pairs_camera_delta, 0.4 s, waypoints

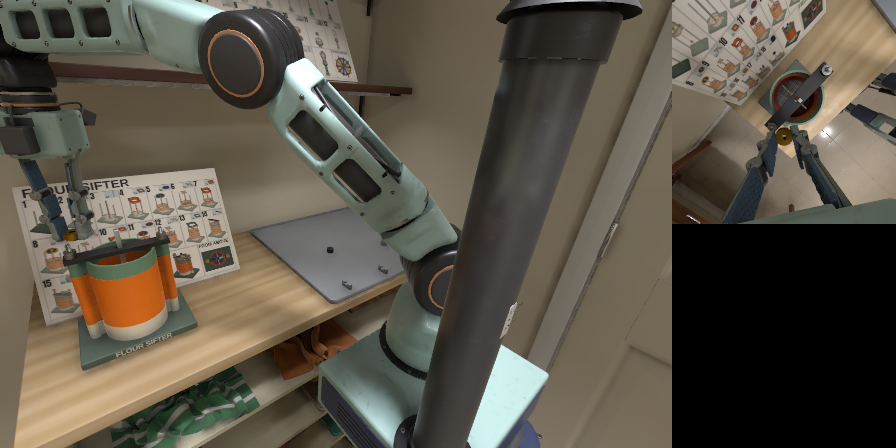R -443 3 521, -4 91 40, 99 -1 12, 25. Base. Camera 499, 6 -91 -40

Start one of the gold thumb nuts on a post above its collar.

position x=-22 y=-1 z=+7 rotation rx=+0.1 ry=-1.9 rz=+0.3 grip=-25 | base forward=+0 left=+0 turn_left=+0.0
